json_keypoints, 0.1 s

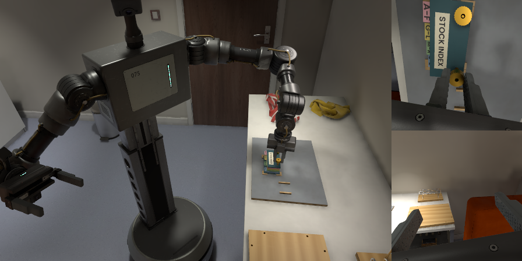R 433 -450 1304, 87 49 -7, 49 -83 27, 110. L 494 355 940, -1 0 -100, 85 53 -1, 21. Base. Camera 974 -445 1778, -64 48 -60, 64 77 -7
{"right": {"points": [328.8, -508.7, 1312.3, 401.0, -395.9, 1286.4, 464.8, -503.6, 1321.5]}, "left": {"points": [495.2, 355.3, 1060.5, 511.6, 366.0, 940.4, 477.3, 344.3, 940.6]}, "base": [0.0, 0.0, 0.000]}

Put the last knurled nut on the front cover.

{"right": {"points": [329.0, -508.7, 1312.5, 401.3, -395.9, 1286.6, 465.0, -503.6, 1321.7]}, "left": {"points": [494.3, 357.7, 1055.4, 506.4, 366.1, 935.3, 481.3, 348.7, 935.4]}}
